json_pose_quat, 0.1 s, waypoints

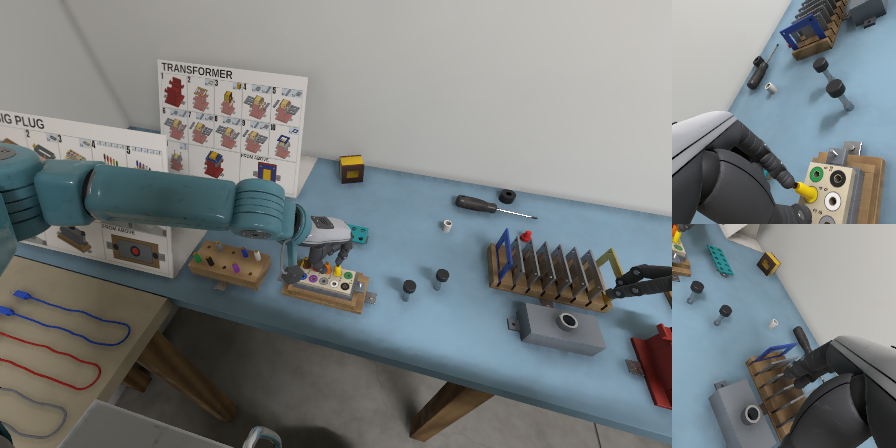R 384 -334 194, 0 -1 -100, 87 50 0, 96, tips 15 -12 123, 21 106 124, 4 106 125. L 443 117 90, 1 0 -100, -77 64 0, 9, tips 15 -30 124, 15 -64 125, 6 -43 73. Base. Head 15 48. Camera 120 21 577, 65 17 -74, 26 -97 0
{"right": {"position": [0.384, -0.334, 0.194], "rotation": [0.004, 0.500, 0.866, -0.001], "gripper": 0.096, "thumb": [0.015, -0.012, 0.123], "index": [0.021, 0.106, 0.124], "middle": [0.004, 0.106, 0.125]}, "left": {"position": [0.443, 0.117, 0.090], "rotation": [0.002, -0.422, 0.906, -0.002], "gripper": 0.009, "thumb": [0.015, -0.030, 0.124], "index": [0.015, -0.064, 0.125], "middle": [0.006, -0.043, 0.073]}, "base": [0.000, 0.000, 0.000], "head": [0.263, 0.838]}

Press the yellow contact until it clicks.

{"right": {"position": [0.384, -0.334, 0.193], "rotation": [0.002, 0.506, 0.863, 0.002]}, "left": {"position": [0.439, 0.120, 0.080], "rotation": [-0.002, -0.420, 0.908, 0.005], "gripper": 0.010, "index": [0.015, -0.063, 0.125], "middle": [0.006, -0.044, 0.073]}, "base": [0.000, -0.001, 0.000]}
